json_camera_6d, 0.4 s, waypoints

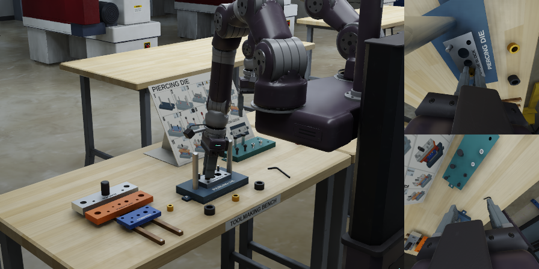R 173 -77 1891, 0 94 33, 100 -2 7, 70. L 20 119 1704, -13 95 29, 27 32 -91, 15. Base. Camera 736, 0 -94 -33
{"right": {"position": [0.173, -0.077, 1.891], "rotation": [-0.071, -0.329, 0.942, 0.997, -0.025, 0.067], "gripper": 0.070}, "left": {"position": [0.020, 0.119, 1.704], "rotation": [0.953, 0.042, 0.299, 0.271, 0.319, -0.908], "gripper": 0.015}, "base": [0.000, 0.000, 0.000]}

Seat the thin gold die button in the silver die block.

{"right": {"position": [0.173, -0.077, 1.892], "rotation": [-0.071, -0.329, 0.942, 0.997, -0.025, 0.066], "gripper": 0.070}, "left": {"position": [0.020, 0.122, 1.705], "rotation": [0.957, 0.017, 0.291, 0.271, 0.320, -0.908], "gripper": 0.000}, "base": [0.000, 0.000, 0.000]}
